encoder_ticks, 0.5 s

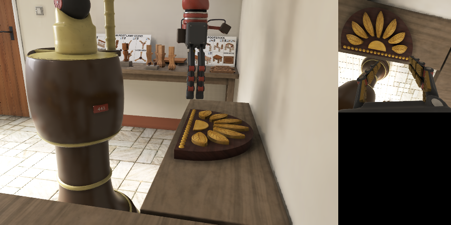R joints -9 18 30 94 0 38 139, 580 89 936, 0 0 -100, 77 -64 0, 90. Torso joints 251. Camera 1071 -457 1103, -70 65 -31, 68 74 2
1945,2252,2388,3115,2051,2483,3628,90,251

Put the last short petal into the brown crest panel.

done
